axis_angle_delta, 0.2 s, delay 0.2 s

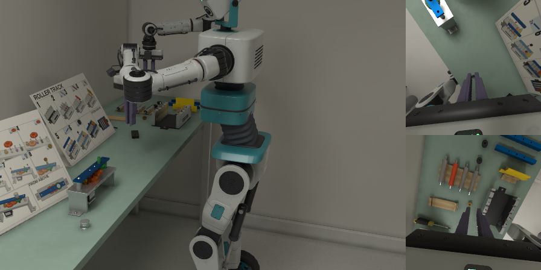R 515 -310 184, 0 0 -100, -98 -22 0, 20. L 357 246 171, 0 0 -100, 94 -33 0, 10. Base. Camera -357 1781 719, 25 -91 -33, -96 -28 4

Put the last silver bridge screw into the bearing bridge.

right position: 0.0 0.0 0.0
left position: -0.5 7.5 0.7; rotation: 0.00 0.01 1.00 17.1; gripper: 0.0
base: 0.0 0.0 0.0
